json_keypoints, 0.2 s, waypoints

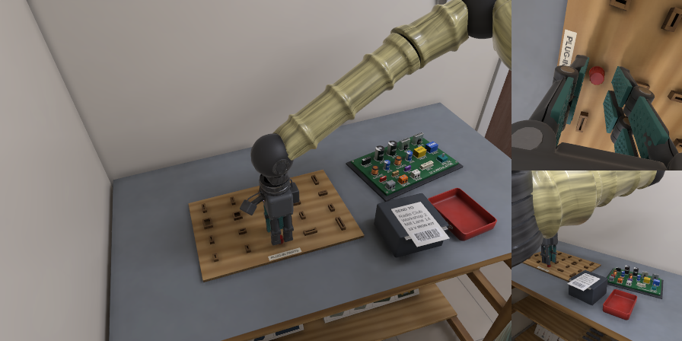R 665 -36 50, 0 -1 -100, 93 -37 1, 30. Base. Camera 170 311 766, 65 -40 -65, -59 -80 -9
{"arm": {"points": [664.4, -35.3, 170.1, 641.5, -27.3, 50.0, 687.8, -45.6, 50.2]}, "base": [0.0, 0.0, 0.000]}

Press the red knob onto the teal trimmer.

{"arm": {"points": [663.6, -35.7, 167.4, 640.8, -27.5, 47.3, 687.1, -45.6, 47.6]}, "base": [0.1, 0.1, 0.000]}
